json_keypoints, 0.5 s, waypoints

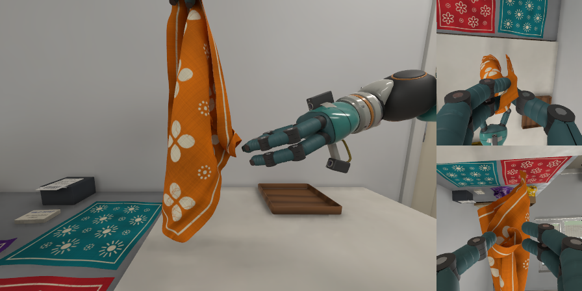R 446 -58 1045, 0 94 -34, -100 -1 0, 31, tips 0 -25 146, 12 23 147, -12 23 147. L 449 51 1265, 22 14 -97, 98 -1 22, 0, tips 0 4 143, 12 -6 145, -12 -6 145. Base. Head 0 8. Camera 200 0 1084, 99 0 -14, 0 -100 0
{"right": {"points": [447.1, -171.0, 1085.9, 471.8, -58.2, 1044.8, 421.1, -58.5, 1044.7], "thumb": [0.0, -24.5, 145.7], "index": [11.5, 23.2, 146.8], "middle": [-11.5, 23.3, 146.6]}, "left": {"points": [423.2, 34.4, 1381.4, 459.0, 50.5, 1267.6, 439.4, 50.8, 1263.2], "thumb": [0.0, 4.0, 142.6], "index": [11.5, -6.1, 144.8], "middle": [-11.5, -6.0, 144.9]}, "base": [0.0, 0.0, 0.000], "head": [0.001, 0.139]}

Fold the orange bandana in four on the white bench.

{"right": {"points": [453.1, -164.8, 1136.1, 478.6, -52.0, 1094.8, 426.2, -52.3, 1094.7], "thumb": [0.0, -25.4, 145.7], "index": [11.5, 24.1, 146.8], "middle": [-11.5, 24.1, 146.5]}, "left": {"points": [423.3, 34.4, 1381.4, 459.0, 50.6, 1267.5, 439.5, 50.9, 1263.2], "thumb": [0.0, -5.5, 137.7], "index": [11.5, 2.6, 140.9], "middle": [-11.5, 1.8, 141.4]}, "base": [0.0, -0.2, 0.000]}
